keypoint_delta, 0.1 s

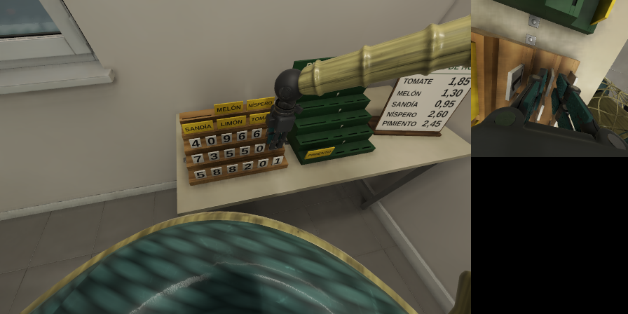R 151 499 449, -1 100 -1, 21 0 -98, 20. Base. Head 18 53. Camera 602, 0 80 60, 100 0 0

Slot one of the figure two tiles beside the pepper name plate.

R500503500500499500500499500 B500500500 E500500
